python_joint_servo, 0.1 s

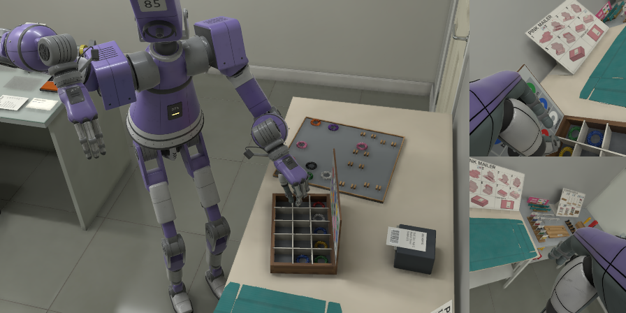R joints 17 126 28 101 116 -71 26, 431 -321 571, 0 0 -100, 100 0 0, 96, tips 15 -12 123, 21 106 124, 4 106 125, -13 107 122. L joints 36 22 -19 119 0 -86 38, 522 190 195, 23 1 -97, -94 -24 -23, 5, tips 15 -33 124, 16 -61 125, 6 -44 74, -10 -40 66. Torso joints 490. Base. Camera 1574 -434 1397, -71 30 -64, 43 90 -6
right.servo_j([0.300, 2.201, 0.489, 1.757, 2.025, -1.240, 0.462])
right.gripper.move(0.096)
right.move_thumb(0.015, -0.012, 0.123)
right.move_index(0.021, 0.106, 0.124)
right.move_middle(0.004, 0.106, 0.125)
right.move_ring(-0.013, 0.107, 0.122)
left.servo_j([0.630, 0.385, -0.332, 2.083, -0.006, -1.503, 0.670])
left.gripper.move(0.005)
left.move_thumb(0.015, -0.033, 0.124)
left.move_index(0.016, -0.061, 0.125)
left.move_middle(0.006, -0.044, 0.074)
left.move_ring(-0.010, -0.040, 0.066)
torso.move(0.490)
base.move(0.000, 0.000, 0.000)

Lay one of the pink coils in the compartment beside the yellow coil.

right.servo_j([0.301, 2.203, 0.490, 1.757, 2.025, -1.240, 0.463])
left.servo_j([0.514, 0.457, -0.267, 2.256, 0.061, -1.595, 0.675])
left.move_thumb(0.016, -0.033, 0.124)
left.move_index(0.015, -0.060, 0.125)
left.move_middle(0.006, -0.043, 0.074)
left.move_ring(-0.010, -0.041, 0.065)
